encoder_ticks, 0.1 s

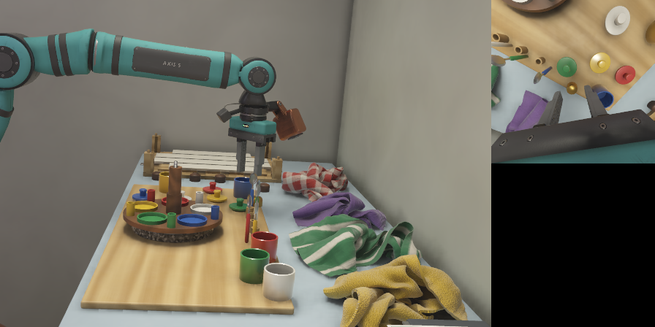R joints -6 17 77 0 85 -43, 830 81 108, 0 0 -100, -75 66 0, 42. Camera 797 -1296 428, 2 98 -22, 100 0 7
1979,2245,2927,2046,3019,1562,42

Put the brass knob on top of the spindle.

1972,2272,2921,2047,2996,1505,42
